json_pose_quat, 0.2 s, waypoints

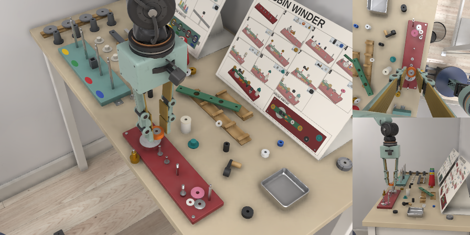R 670 -287 928, 0 2 -100, -100 -2 0, 34. Camera 358 -846 1602, 39 59 -71, 83 -56 -1
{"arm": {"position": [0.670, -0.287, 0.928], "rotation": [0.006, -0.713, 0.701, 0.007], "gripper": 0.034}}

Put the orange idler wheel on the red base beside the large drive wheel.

{"arm": {"position": [0.671, -0.296, 0.901], "rotation": [0.002, -0.712, 0.702, 0.000], "gripper": 0.026}}
